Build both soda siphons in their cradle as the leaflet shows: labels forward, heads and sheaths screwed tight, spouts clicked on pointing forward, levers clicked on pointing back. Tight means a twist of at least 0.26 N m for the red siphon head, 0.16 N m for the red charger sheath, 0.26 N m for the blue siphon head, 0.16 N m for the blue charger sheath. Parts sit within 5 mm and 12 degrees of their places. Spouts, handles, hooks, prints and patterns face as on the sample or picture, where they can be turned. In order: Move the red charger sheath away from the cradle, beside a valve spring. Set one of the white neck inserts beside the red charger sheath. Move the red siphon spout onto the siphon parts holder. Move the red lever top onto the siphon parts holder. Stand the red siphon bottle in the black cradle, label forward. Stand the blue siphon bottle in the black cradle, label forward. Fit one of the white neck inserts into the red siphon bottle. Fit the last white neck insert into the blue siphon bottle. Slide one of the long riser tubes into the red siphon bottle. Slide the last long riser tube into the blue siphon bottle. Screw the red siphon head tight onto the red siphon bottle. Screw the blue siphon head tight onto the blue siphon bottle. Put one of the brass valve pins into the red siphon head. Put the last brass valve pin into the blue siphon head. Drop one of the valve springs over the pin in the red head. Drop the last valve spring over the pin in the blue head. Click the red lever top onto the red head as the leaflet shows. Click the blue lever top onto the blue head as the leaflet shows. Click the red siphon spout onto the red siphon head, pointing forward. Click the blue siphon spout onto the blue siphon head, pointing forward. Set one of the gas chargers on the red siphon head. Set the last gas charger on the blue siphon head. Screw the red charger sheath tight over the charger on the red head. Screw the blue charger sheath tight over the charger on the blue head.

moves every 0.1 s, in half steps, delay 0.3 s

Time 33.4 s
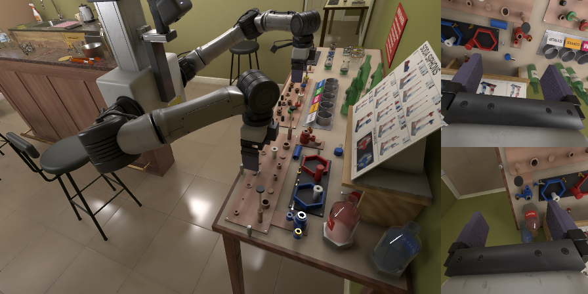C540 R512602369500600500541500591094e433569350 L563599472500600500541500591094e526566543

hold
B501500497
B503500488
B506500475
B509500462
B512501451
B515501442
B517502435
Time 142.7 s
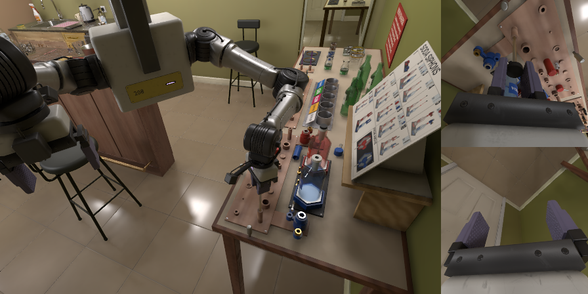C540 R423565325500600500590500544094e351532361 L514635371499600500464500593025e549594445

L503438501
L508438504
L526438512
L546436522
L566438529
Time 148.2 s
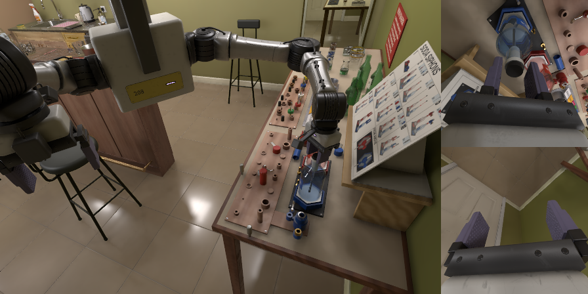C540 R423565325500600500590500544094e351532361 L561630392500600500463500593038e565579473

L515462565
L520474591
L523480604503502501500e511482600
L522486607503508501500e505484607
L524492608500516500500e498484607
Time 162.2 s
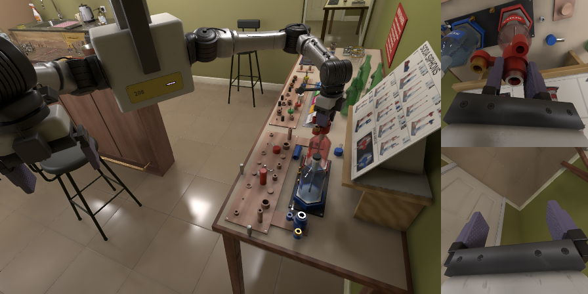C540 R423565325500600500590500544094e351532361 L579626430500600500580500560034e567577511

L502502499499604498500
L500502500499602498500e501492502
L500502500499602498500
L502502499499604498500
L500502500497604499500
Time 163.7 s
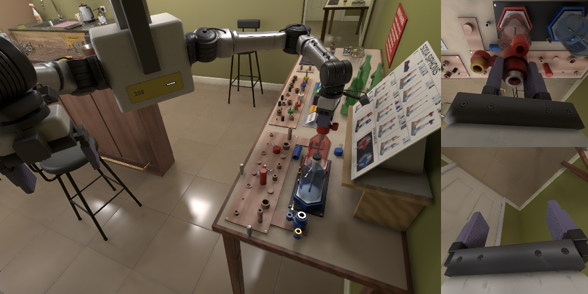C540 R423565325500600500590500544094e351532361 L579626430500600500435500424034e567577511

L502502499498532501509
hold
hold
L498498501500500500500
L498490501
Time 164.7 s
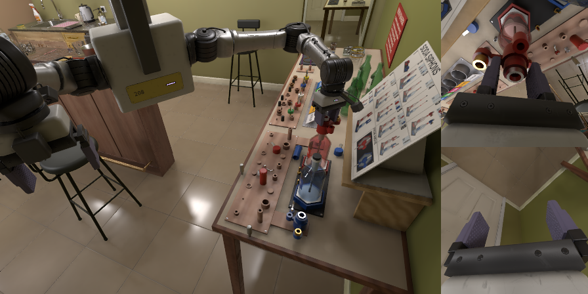C540 R423565325500600500590500544094e351532361 L579624430500600500406500467043e568576511

L500500500500394500500
L500500500500392500500
L500500500500390500500
L500500500500392500500e501492502
L500502500500390500500
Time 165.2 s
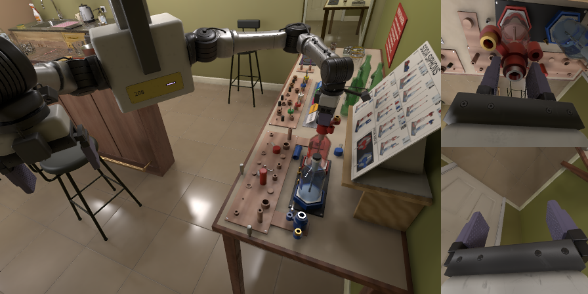C540 R423565325500600500590500544094e351532361 L579623430500600500469500405043e567576511

L500500500500390500500
L500500500500392500500
L500500500500392500500
L500500500500392500500
L500500500500390500500
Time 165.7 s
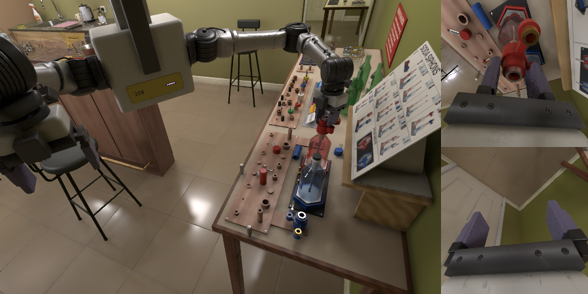C540 R423565325500600500590500544094e351532361 L579623430500600500565500424043e567576511

L500500500500390500500
L500500500500390500500
L500500500501392502500
L500500500501392502500e501492497
L500500500500392500500
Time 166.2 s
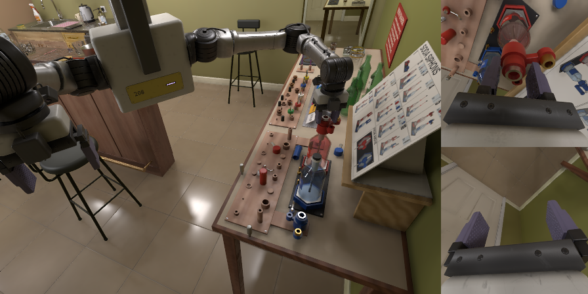C540 R423565325500600500590500544094e351532361 L579623430500600500598500517043e567577511

L500500500500390500500
L498500501500390500500
L500500500500390500500
L500500500500392500500
L500500500500392500500
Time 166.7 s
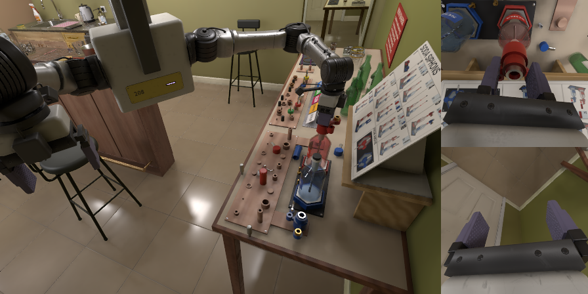C540 R423565325500600500590500544094e351532361 L579624430500600500546500589043e568576511

L500500500500392500500
L500500500500390500500
L500500500500390500500
L500500500500394500500e501492502
L500500500500414500500
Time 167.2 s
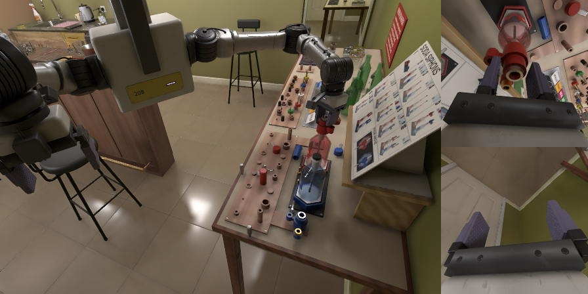C540 R423565325500600500590500544094e351532361 L579623430500600500439500579043e567577511

L502498499500438500500
L500500500500466500500
hold
hold
L500500500500500500486
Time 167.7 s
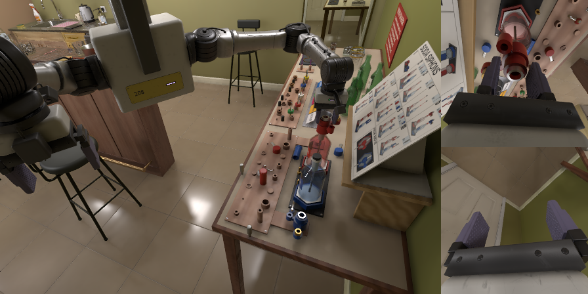C540 R423565325500600500590500544094e351532361 L579623430500600500403500523043e567576511

hold
hold
hold
hold
hold
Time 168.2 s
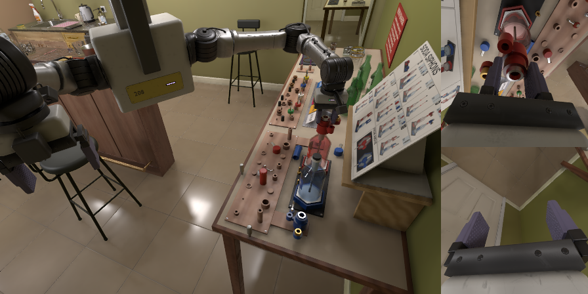C540 R423565325500600500590500544094e351532361 L579623430500600500402500521034e567576511

hold
hold
L500500500500524500500
L500500500500552500500
L500500500500578500500
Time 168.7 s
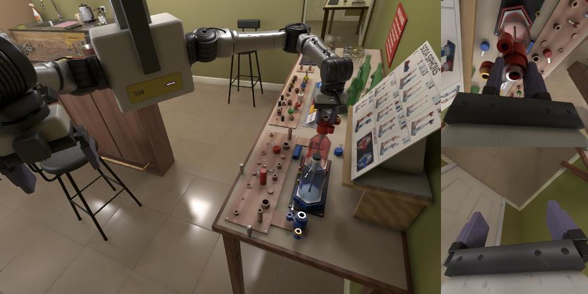C540 R423565325500600500590500544094e351532361 L579623430500600500402500521034e567576511

L502500499500598500500
L502500499500606500500
L500500500500608500500
L500500500500608500500
L500500500500608500500
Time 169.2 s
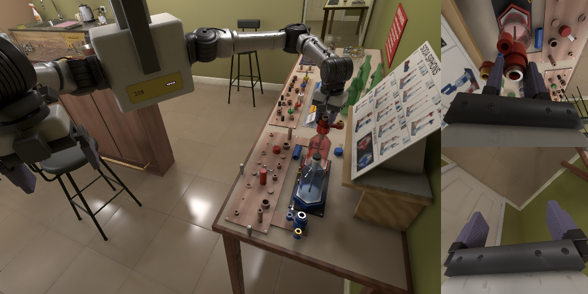C540 R423565325500600500590500544094e351532361 L579624430500600500435500576034e567576511

L502500499500608500500
L502500499500610500500e501492497
L500500500500610500500
L500500500500610500500
L500500500499608498500
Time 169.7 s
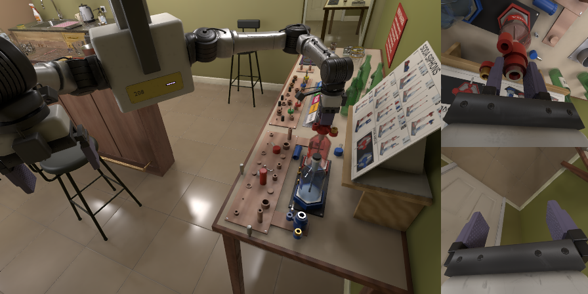C540 R423565325500600500590500544094e351532361 L579624430499600500541500591034e567576511

L500500500500608500500
L502500499500608500500
L502500499500610500500
L500500500500610500500
L500502500500608500500
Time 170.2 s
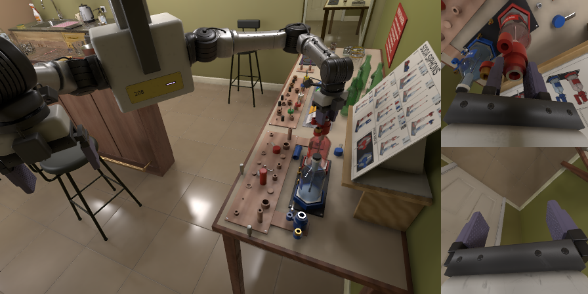C540 R423565325500600500590500544094e351532361 L579624430500600500599500512034e567576511

L500502500500608500500e501492502
L500502500500608500500
L500502500500608500500
L500502500500610500500
L500502500500610500500
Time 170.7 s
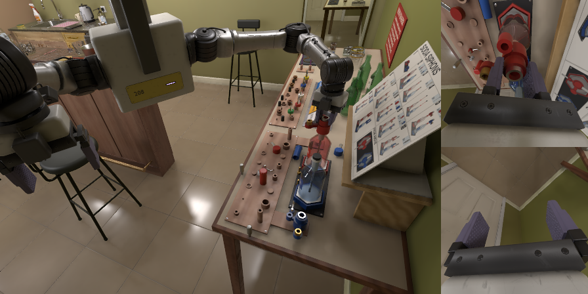C540 R423565325500600500590500544094e351532361 L579624430500600500569500428034e568576511

L500502500500608500500
L500502500500608500500
L500502500500608500500
L502502499500610500500
L502502499500606500500
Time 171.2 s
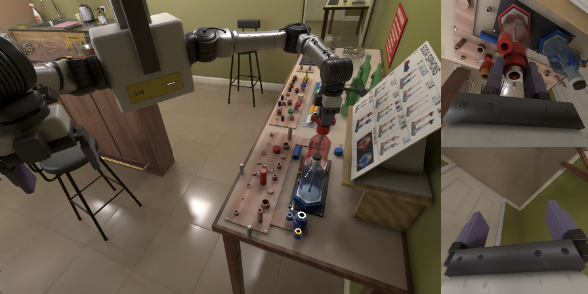C540 R423565325500600500590500544094e351532361 L579624430500600500474500404034e567576511

L500502500500586500500e501492502
L500502500500562500510
L500500500500534500509
hold
hold
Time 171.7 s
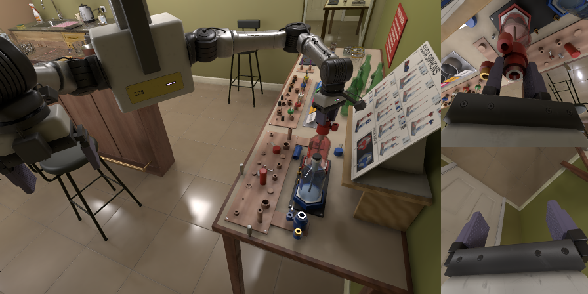C540 R423565325500600500590500544094e351532361 L579624430500600500406500466034e568575511

hold
hold
L500500500500496500500
L500500500500478500500
L500500500500454500500
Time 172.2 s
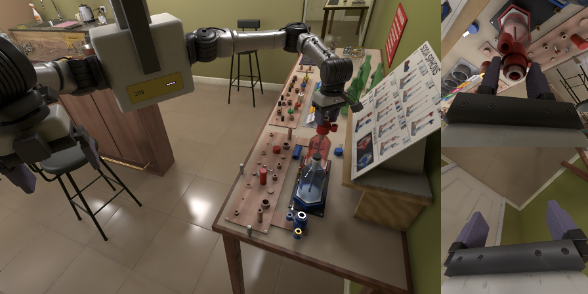C540 R423565325500600500590500544094e351532361 L579624430500600500404500470043e568575511

L500500500500426500500
L500500500500404500500
L500500500500396500500
L500500500500394500500
L500500500500394500500
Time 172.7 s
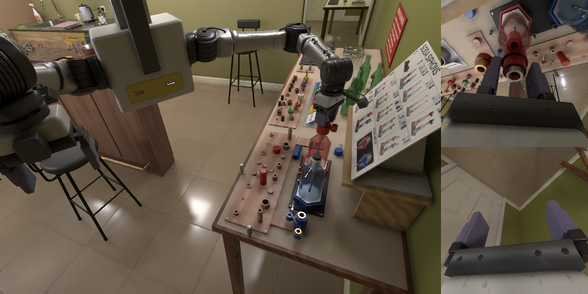C540 R423565325500600500590500544094e351532361 L579624430500600500425500433043e568576511

L500500500500394500500
L500500500500394500500
L500500500500394500500e501492502
L500500500500394500500
L502498499500394500500
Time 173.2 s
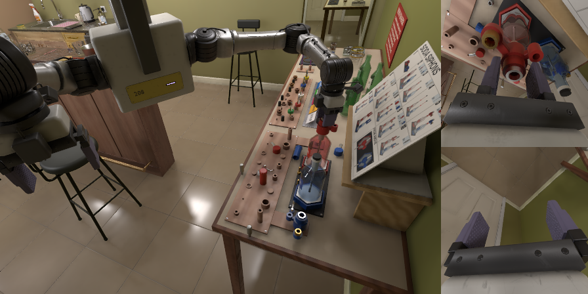C540 R423565325500600500590500544094e351532361 L579624430500600500525500403043e567577511

L500500500500394500500
L500500500500394500500
L500500500500392500500
L500500500500392500500
L500500500500394500500
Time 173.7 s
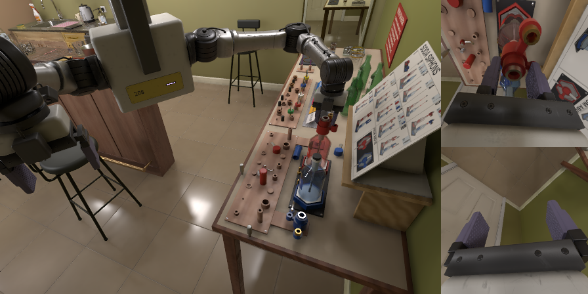C540 R423565325500600500590500544094e351532361 L579624430500600500591500460043e567576511

L500500500500394500500
L500502500500394500500
L500500500500398500500e501492502
L500500500500416500500
L500498500500440500500
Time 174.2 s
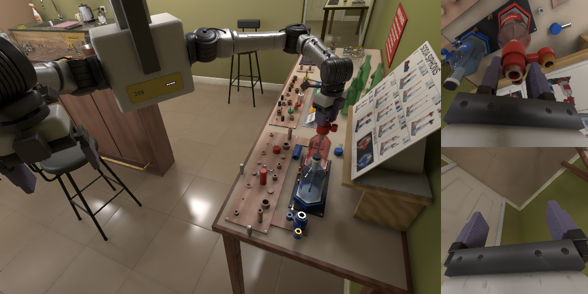C540 R423565325500600500590500544094e351532361 L579624430500600500583500556043e567577511

L500500500500468500500
hold
hold
L500500500500500500486
hold
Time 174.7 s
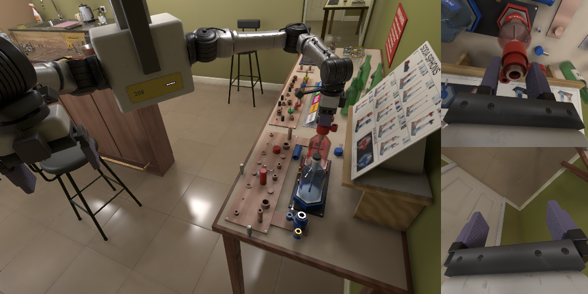C540 R423565325500600500590500544094e351532361 L579624430500600500539500592043e568576511

hold
hold
hold
hold
hold
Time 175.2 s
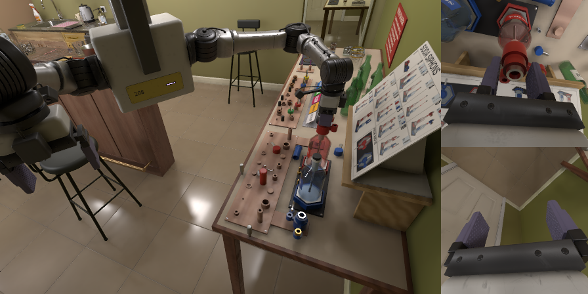C540 R423565325500600500590500544094e351532361 L579624430500600500539500592037e568576511

hold
hold
hold
L500500500500522500500
L500500500500548500500
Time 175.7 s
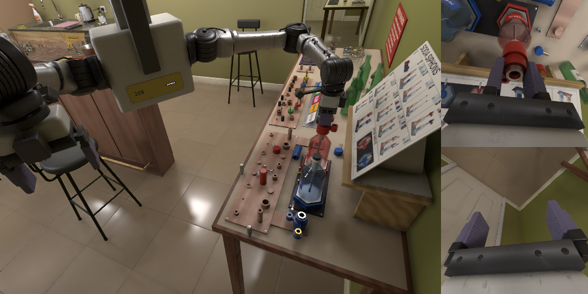C540 R423565325500600500590500544094e351532361 L579624430500600500539500592033e568576511

L500500500500574500500
L500500500500594500500
L500500500500604500500
L501500502500606500500
L501500502500604500500
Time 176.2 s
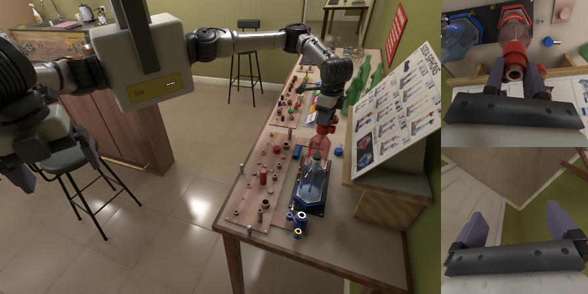C540 R423565325500600500590500544094e351532361 L579624430500600500580500560033e567576511

L501502502500604500500
L500502500502604499500
L500502500502606499500e501492497
L501502502500606500500
L501500502500604500500
